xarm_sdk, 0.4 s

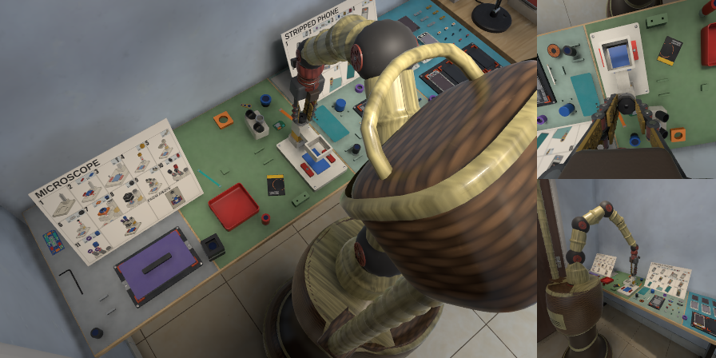R 492 -286 975, 0 0 -100, 34 94 0, 32. Base. Camera 42 404 2092, 29 -35 -89, -73 -68 3
arm.set_servo_cartesian([492.4, -286.0, 975.1, -179.9, -0.2, 159.9])
arm.set_gripper_position(207)
base.move(0.0, 0.0, 0.0)

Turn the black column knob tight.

arm.set_servo_cartesian([492.4, -286.1, 974.4, -180.1, 0.2, 159.9])
arm.set_gripper_position(292)
base.move(0.1, 0.2, 0.0)
